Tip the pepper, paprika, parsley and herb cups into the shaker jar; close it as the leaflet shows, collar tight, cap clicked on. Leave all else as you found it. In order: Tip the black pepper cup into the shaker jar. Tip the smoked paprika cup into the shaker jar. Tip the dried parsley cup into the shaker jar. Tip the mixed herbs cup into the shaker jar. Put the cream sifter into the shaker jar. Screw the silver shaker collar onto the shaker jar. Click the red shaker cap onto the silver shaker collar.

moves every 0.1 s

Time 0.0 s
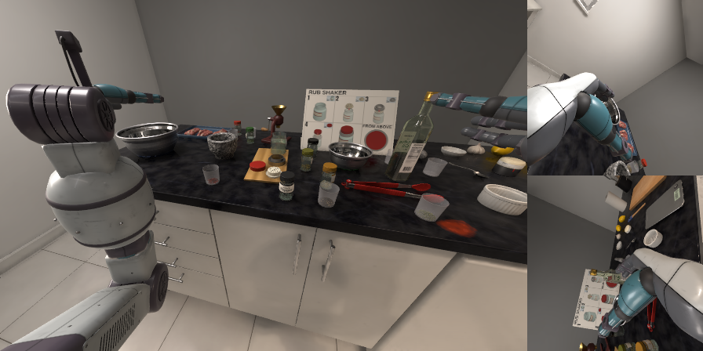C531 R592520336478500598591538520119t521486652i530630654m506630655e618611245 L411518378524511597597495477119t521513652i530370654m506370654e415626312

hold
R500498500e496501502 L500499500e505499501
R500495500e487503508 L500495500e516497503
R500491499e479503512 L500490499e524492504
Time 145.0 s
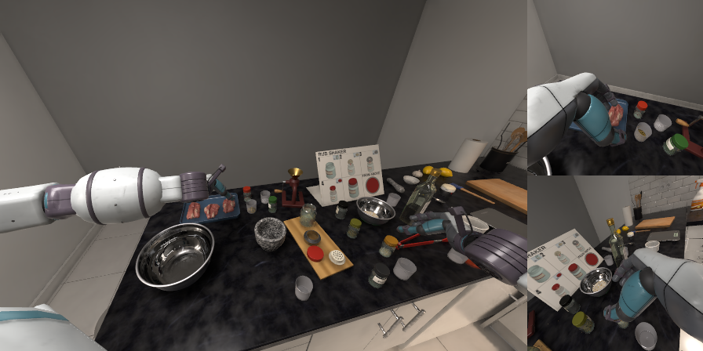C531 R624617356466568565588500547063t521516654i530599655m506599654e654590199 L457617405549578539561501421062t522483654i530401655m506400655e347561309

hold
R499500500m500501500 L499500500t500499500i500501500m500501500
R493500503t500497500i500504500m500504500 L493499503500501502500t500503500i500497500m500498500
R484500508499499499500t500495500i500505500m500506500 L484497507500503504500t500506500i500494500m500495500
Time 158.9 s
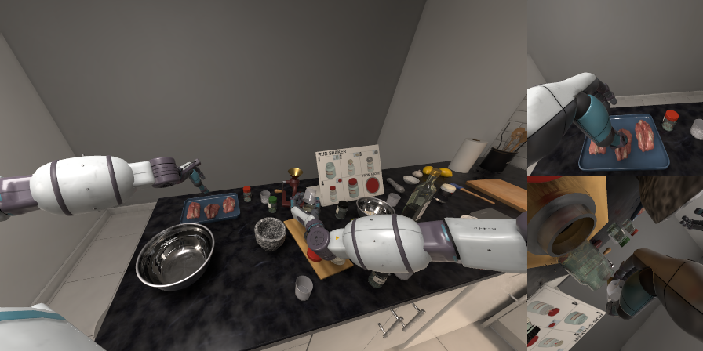C531 R551628405550488586417521551043t521526653i529589655m506591654e619560290 L430612417535587534544516412073t522489654i530395655m506396655e338553297

R500500501500501501500t500503500i500498500m500498500
R501499501500502505500t500503500i501499500
R501498502499504511500
R502496503499508518500t500502500i500499500
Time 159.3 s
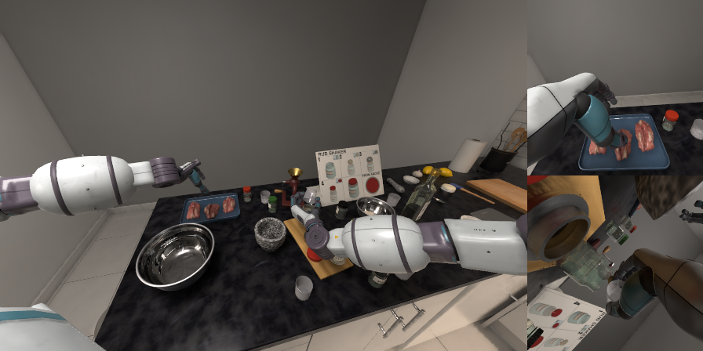C531 R552628405553493584417514554044t521526653i530589655m506591655e619562290 L430612417535587534544516412073t522489654i530395655m506396655e338553297

R503495503498511524500e499515498
R504495504498513528500i499500500e499516498
R506495505498514530500e500517497
R507497504498514531500m500499500e501519495
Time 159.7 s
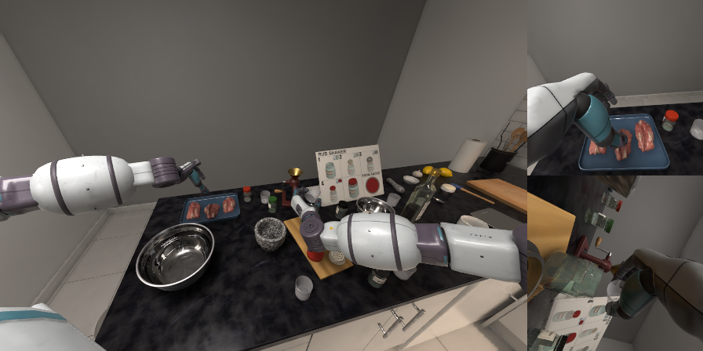C531 R553627406565515574426489567045t521525654i530589655m506591655e619569289 L430612417535587534544516412073t522489654i530395655m506396655e338553297

R508496504498514531500e502518494
R509496504498514531500e502516494
R510497503498514531500t500502500e503516493
R511495503498513530500e504515492
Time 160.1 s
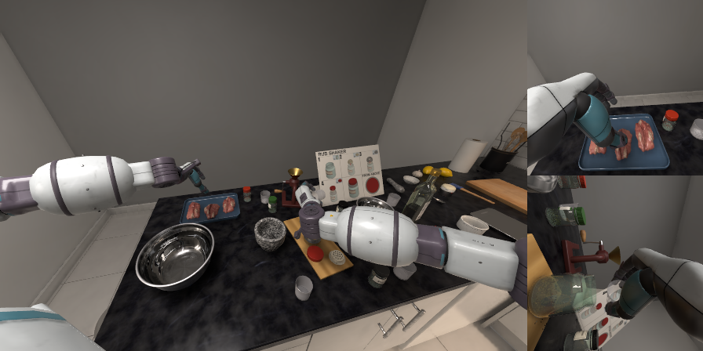C531 R557627407563552557459460582045t521525654i529589655m506592655e620576286 L430612416535587534544516412073t522489654i530395655m506396655e338553297

R512496502498514530500e504514491
R512496501498514531500e504513492
R507493502498513530500e502512494
R498489504498513529500e496510499
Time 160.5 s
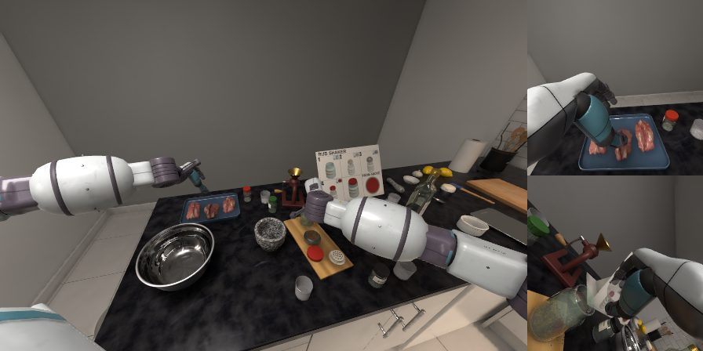C531 R561626407544578544497452588045t521525654i529589655m506592655e622581282 L430612417535587534544516412073t522489654i530395655m506396655e338553297

R484484506498512527500e488508507
R467479509499511524500e478506517
R454481510498510521500e469508524
R446483512499509519500e461508527
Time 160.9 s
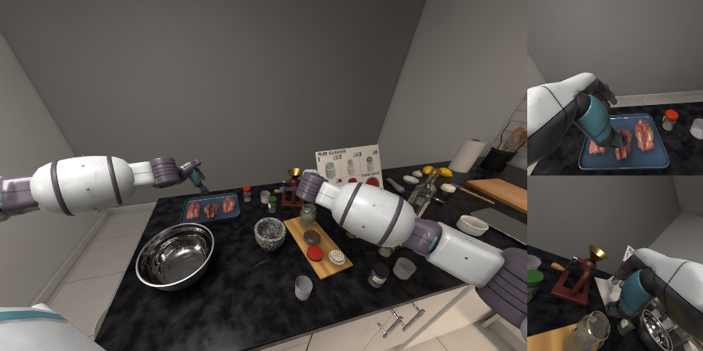C531 R548619411518591537529459587045t521525654i529589655m506592655e613585289 L430612417535587534544516412073t522489654i530395655m506396655e338553297

R442488513499509518500e456508527
R441495513499508516500e453510526
R440500513499507515500e451512524
R440501513499507515500e450512521
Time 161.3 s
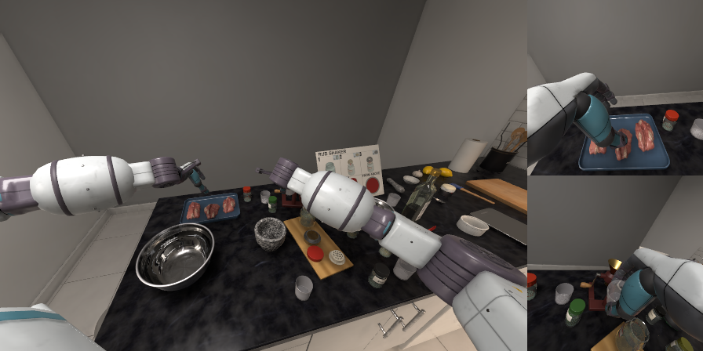C531 R525616416501594534547469583045t521525654i529589655m506592655e594589300 L430612417535587534544516412073t522489654i530395655m506396655e338553297

R441503513499507515500e450511517
R445512512500507516500e452514512
R450523511500507516500e459512508
R455535509500507516500e471499509
